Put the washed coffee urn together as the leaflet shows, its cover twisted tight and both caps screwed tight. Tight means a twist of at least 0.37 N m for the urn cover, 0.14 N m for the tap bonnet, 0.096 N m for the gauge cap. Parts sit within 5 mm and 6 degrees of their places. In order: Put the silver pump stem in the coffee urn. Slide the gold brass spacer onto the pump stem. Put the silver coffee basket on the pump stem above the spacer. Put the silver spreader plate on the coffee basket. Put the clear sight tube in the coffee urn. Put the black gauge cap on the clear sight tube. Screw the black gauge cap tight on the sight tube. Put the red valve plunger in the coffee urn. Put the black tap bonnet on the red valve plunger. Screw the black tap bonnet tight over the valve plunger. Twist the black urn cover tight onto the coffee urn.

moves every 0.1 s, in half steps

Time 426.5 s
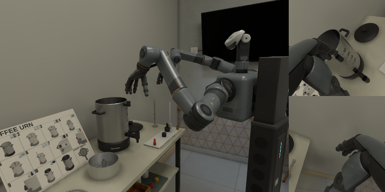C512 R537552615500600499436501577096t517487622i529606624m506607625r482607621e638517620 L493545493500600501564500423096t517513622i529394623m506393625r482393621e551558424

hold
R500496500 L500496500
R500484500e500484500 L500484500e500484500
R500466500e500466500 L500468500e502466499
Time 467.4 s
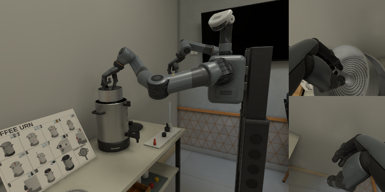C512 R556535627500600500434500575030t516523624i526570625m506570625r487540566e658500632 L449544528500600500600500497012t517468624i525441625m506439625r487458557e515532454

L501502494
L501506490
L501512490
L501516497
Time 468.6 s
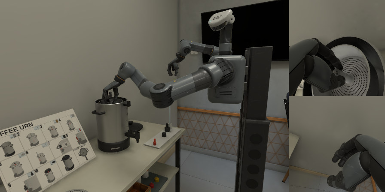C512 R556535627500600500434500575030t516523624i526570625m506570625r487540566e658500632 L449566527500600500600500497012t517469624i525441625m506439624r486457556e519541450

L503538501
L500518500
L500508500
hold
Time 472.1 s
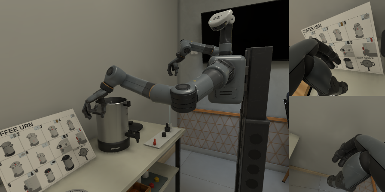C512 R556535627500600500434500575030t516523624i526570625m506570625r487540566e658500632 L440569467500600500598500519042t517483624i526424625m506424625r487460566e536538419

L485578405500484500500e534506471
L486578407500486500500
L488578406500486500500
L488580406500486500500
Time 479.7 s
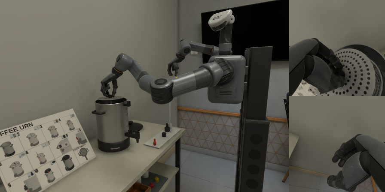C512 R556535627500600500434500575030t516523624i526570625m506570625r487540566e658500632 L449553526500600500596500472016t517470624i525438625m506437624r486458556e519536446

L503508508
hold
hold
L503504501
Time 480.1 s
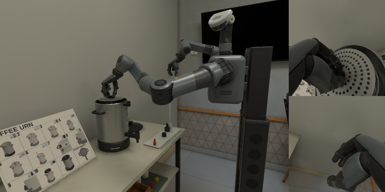C512 R556535627500600500434500575030t516523624i526570625m506570625r487540566e658500632 L449554527500600500596500472016t517470624i525438625m506437624r486458556e519537446

L504508500
L502514499e501498494
L502518499
L502520499
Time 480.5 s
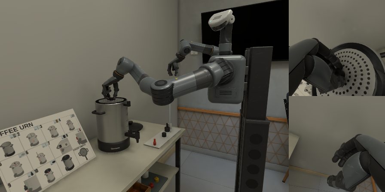C512 R556535627500600500434500575030t516523624i526570625m506570625r487540566e658500632 L450558527500600500596500472016t517470624i525438625m506437624r486458556e519537445

L500522500
L500522500
L500522500
L500518500
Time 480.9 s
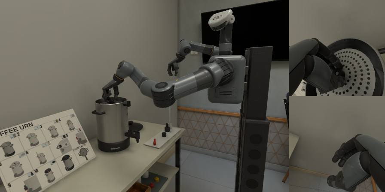C512 R556535627500600500434500575030t516523624i526570625m506570625r487540566e658500632 L450563527500600500596500472016t517470624i525438625m506437624r486458556e520539445

L500512500
hold
L502500499
hold
hold
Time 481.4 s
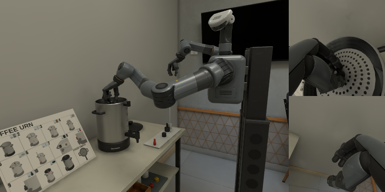C512 R556535627500600500434500575030t516523624i526570625m506570625r487540566e658500632 L450564527500600500596500472016t517470624i525438625m506437624r486458556e520540445

Lt501487497i499509497m500505499
L500500500
Lt501493498i500505498m500503499
Lt501500500i500499500m500500499
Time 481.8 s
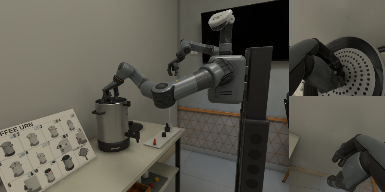C512 R556535627500600500434500575030t516523624i526570625m506570625r487540566e658500632 L450564527500600500596500472017t516470624i525438625m506437625r486458556e520540445

L500500500500502500500t501501499m500499499
Lt501501500i500498501m500498500
Lt500502500i500498500m500498500
Lt500502500i500497500m500497500
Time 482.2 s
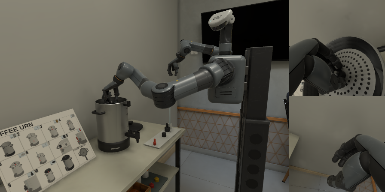C512 R556535627500600500434500575030t516523624i526570625m506570625r487540566e658500632 L450564527500600500596500471021t517473624i525436625m506435624r486458556e520540445

L500494500t500504500i501493499m500495500r500501504
L500490500t500503500i501495499m500497500r500502506
L500478500r500502507
L502464499r500501506
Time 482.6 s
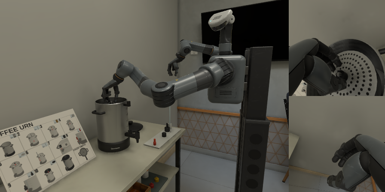C512 R556535627500600500434500575030t516523624i526570625m506570625r487540566e658500632 L450560527500600500596500471029t517476624i526430624m506431624r487460563e520539445

L508446505500508500500r500500504
L520432513500524500500r500500503
L542428525500540500500
L566440541499554498500
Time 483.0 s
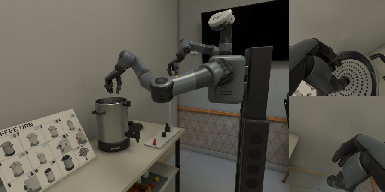C512 R556535627500600500434500575030t516523624i526570625m506570625r487540566e658500632 L456547531500600500587500450029t517476624i526430624m506431624r487460566e519534445

L582460550499562498500
L586480554500566500500
L586498554500568500500
L583512552499570498500
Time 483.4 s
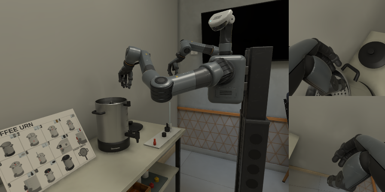C512 R556535627500600500434500575030t516523624i526570625m506570625r487540566e658500632 L475543542499600500552500415029t517476624i526430624m506431624r487460567e518534446

L580520548501572497500
L578528548501572497500
L575534547501570497500
L573536548501572497500
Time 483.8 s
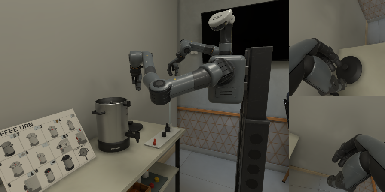C512 R556535627500600500434500575030t516523624i526570625m506570625r487540566e658500632 L492549553500600500500500400029t517476624i526430624m506431624r487460567e517538451

L571536545500572500500
L571536545500572500500
L572536547499570498500
L573534548500570500500
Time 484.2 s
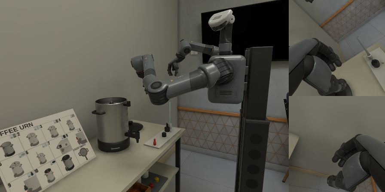C512 R556535627500600500434500575030t516523624i526570625m506570625r487540566e658500632 L508557563500600500448500415029t517476624i526430624m506431624r487460567e516541463

L576536549500570500500
L577536551500568500500
L580538551500566500500
L584536553500566500500
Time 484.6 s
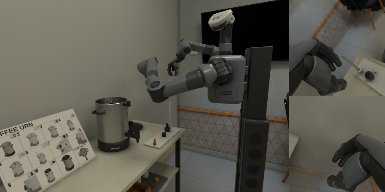C512 R556535627500600500434500575030t516523624i526570625m506570625r487540566e658500632 L525565574500600500412500452029t517476624i526430624m506431624r487460567e517542480

L581532553500558500500
L569528546500546500500
L552520533500530500500e514490548
L532512520502516499500e504484526
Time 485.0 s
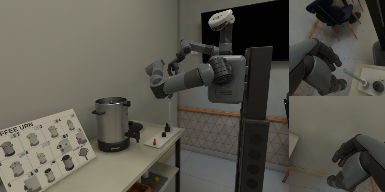C512 R557535627500600500434500575030t516523624i526570625m506570625r487540566e658500632 L539571583500600500402500481029t517476624i526430624m506431624r487460567e521541496

L514506508502508499500e499488510
Le499496503
hold
hold
hold
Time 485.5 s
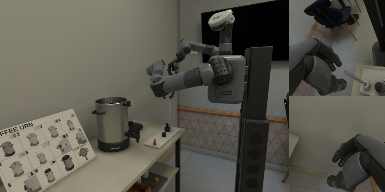C512 R556535627500600500434500575030t516523624i526570625m506570625r487540566e658500632 L540571584500600500401500483029t517476624i526430624m506431624r487460567e521539497

L508504495
L516514492
L515532493
L508544495
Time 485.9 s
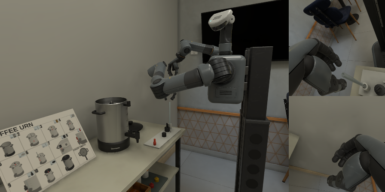C512 R556535627500600500434500575030t516523624i526570625m506570625r487540566e658500632 L543575583500600500401500483029t517476624i526430624m506431624r487460567e521542496

L503538498
L502524499
hold
L500502500
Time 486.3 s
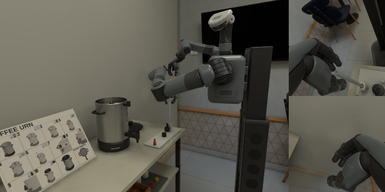C512 R556535627500600500434500575030t516523624i526570625m506570625r487540566e658500632 L543581582500600500401500483029t517476624i526430624m506431624r487460567e522545495

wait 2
Lt500497500i500502500m500502500
Lt500494500i500504500m500504500
hold
Lt500495500i500504500m500504500
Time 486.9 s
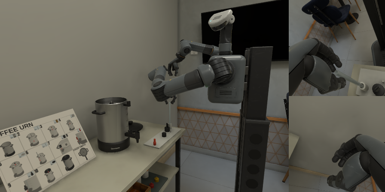C512 R556535627500600500434500575030t516523624i526570625m506570625r487540566e658500632 L543581583500600500401500483021t517471624i525433624m506434624r487460567e522545495

Lt500496500i500504500m500504500
Lt500496500i500504500m500504500
Lt500496500i500504500m500504500
Lt500495500i500504500m500504500
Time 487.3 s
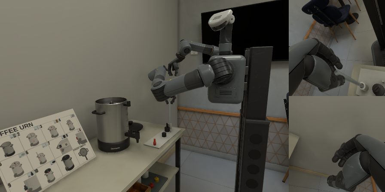C512 R556535627500600500434500575030t516523624i526570625m506570625r487540566e658500632 L543581583500600500401500483012t517467624i525438624m506439624r487460567e522545495

Lt500495500i500504500m500504500
Lt500495500i500504500m500504500
Lt500499500i500504500m500500501
Li500505500m500499500
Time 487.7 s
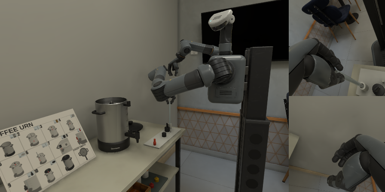C512 R556535627500600500434500575030t516523624i526570625m506570625r487540566e658500632 L543581583500600500401500483005t517463624i524442625m506442625r487460567e522545495

Lt500496499i500501500m500502499
Lt501492497i500501499m500504498r500500498
Lt501492498i500500499m500503499r500500497
L500494500i500502499m500503499
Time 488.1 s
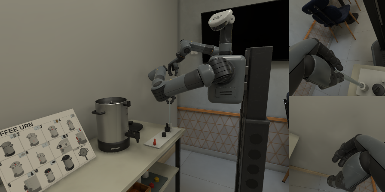C512 R556535627500600500434500575030t516523624i526570625m506570625r487540566e658500632 L543581583500600500401500483004t517462623i524442625m506442625r487460565e522545495

L502484499t500495499r500500497
L502466499r500500497
L499452498500498500500
L495434496500492500500
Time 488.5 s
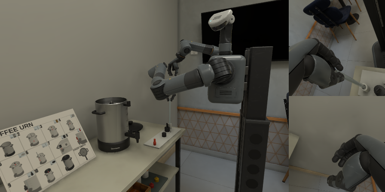C512 R556535627500600500434500575030t516523624i526570625m506570625r487540566e658500632 L543574582500600500402500482004t517462624i524442625m506442625r487460561e521542495

L491420489500484500500r500499499
L479406471500468500500
L464400451499454498500
L454404439499446498500e472470416
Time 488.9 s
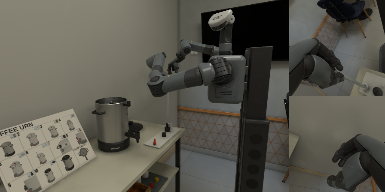C512 R557535627500600500434500575030t516523624i526570625m506570625r487540566e658500632 L538554577500600500408500460004t517462624i524442625m506442625r487459561e517537487

L448410433499440498500t500494498i500503499m500504499r500499499
L447416432499436498500t500493498
L447422432501434497500m500504498r500499498
L444426431502432499500
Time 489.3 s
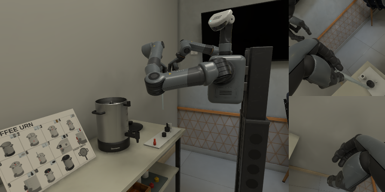C512 R556535627500600500434500575030t516523624i526570625m506570625r487540566e658500632 L527535562501600501437501422003t517462624i524442624m506442625r487458559e513530467

L443430429500432500500
L441434429499432498500
L438438428499432498500
L434440426500432500500
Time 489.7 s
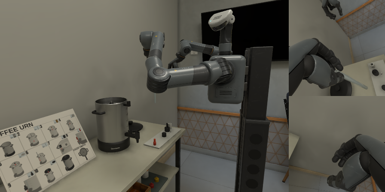C512 R556535627500600500434500575030t516523624i526570625m506570625r487540566e658500632 L513520546501600502484502401003t517462624i524442624m506442625r487458558e516523449

L431444425500432500500
L427452423500434500500
L424458421500436500500
L418464419501438502500
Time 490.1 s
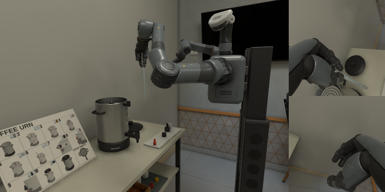C512 R556535627500600500434500575030t516523624i526570625m506570625r487540566e658500632 L497509529500600503535503406003t517462624i524442624m506442625r487458558e521516435

L415472419501442502500
L422484426500454500500
L434494438498466501500
L455500460498478501500
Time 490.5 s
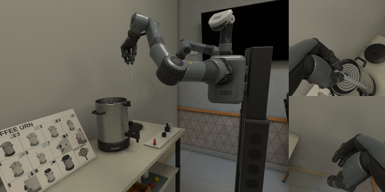C512 R556535627500600500434500575030t516523624i526570625m506570625r487540566e658500632 L481505513499600503566503425003t517462624i524442624m506442625r487458558e526513427

L475500480498488501500
L490500492
hold
L501500502
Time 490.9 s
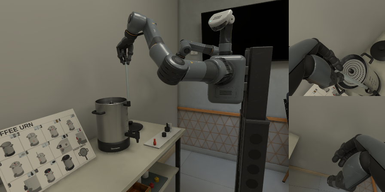C512 R556535627500600500434500575030t516523624i526570625m506570625r487540566e658500632 L477505510499600503570503428003t517462624i524442624m506442625r487458558e527513426

hold
hold
hold
L503504498
L504506495497500499500
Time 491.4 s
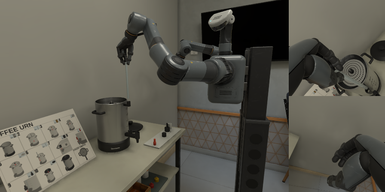C512 R556535627500600500434500575030t516523624i526570625m506570625r487540566e658500632 L477506510498600502570503428003t517462624i524442624m506442625r487458558e527513426

hold
hold
hold
L499504503497500499500
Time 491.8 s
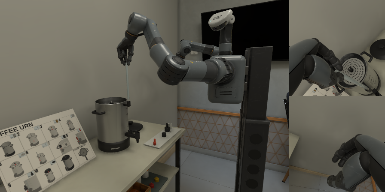C512 R556535627500600500434500575030t516523624i526570625m506570625r487540566e658500632 L478506509499600501570502428003t517462624i524442624m506442625r487458558e527513426

L499510503
L501514502e504500495
L502518499e508498490
L502516499
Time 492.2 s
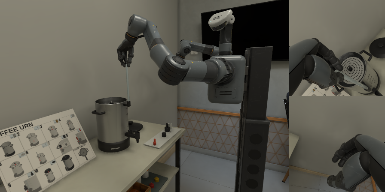C512 R556535627500600500434500575030t516523624i526570625m506570625r487540566e658500632 L478509510499600500570501428003t517462624i524442624m506442625r487458558e528513425

L500512500
hold
hold
L500500500
hold
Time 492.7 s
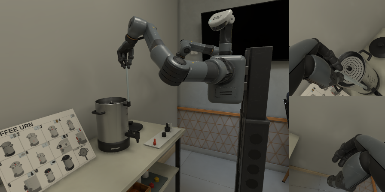C512 R556535627500600500434500575030t516523624i526570625m506570625r487540566e658500632 L478511510499600500570501428003t517462624i524442624m506442625r487458558e528513425

hold
hold
L500504500
L500514500
L502532499
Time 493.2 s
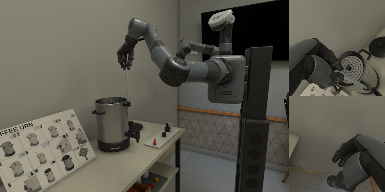C512 R556535627500600500434500575030t516523624i526570625m506570625r487540566e658500632 L478513510499600500570501428003t517462624i524442624m506442625r487458558e528514424

L502548499
L500560500
L500568500
L500572500
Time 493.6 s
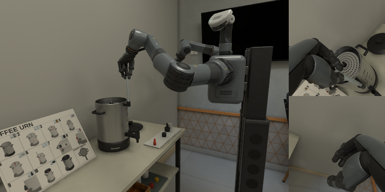C512 R556535627500600500434500575030t516523624i526570625m506570625r487540566e658500632 L478527509499600500570501428003t517462624i524442624m506442625r487458558e532518420

L501570502
L503570501
L502568499
L500562500
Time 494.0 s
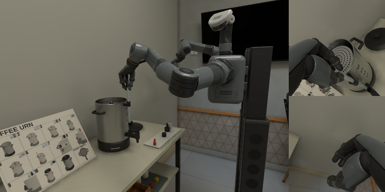C512 R556535627500600500434500575030t516523624i526570625m506570625r487540566e658500632 L478542509499600500570501428003t517462624i524442624m506442625r487458558e535523417

L500552500
L501536502
L501518502
L500506500
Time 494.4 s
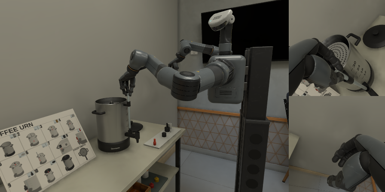C512 R556535627500600500434500575030t516523624i526570625m506570625r487540566e658500632 L478549510499600500570501428003t517462624i524442624m506442625r487458558e537526416

hold
hold
L499502498
L498508497
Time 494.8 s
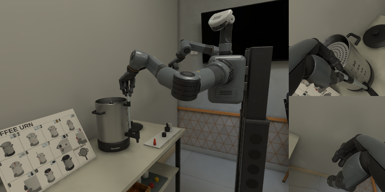C512 R556535627500600500434500575030t516523624i526570625m506570625r487540566e658500632 L477549509499600500570501428003t517462624i524442624m506442625r487458558e537526416

L499514498
L502518499
L502520499
L500518500
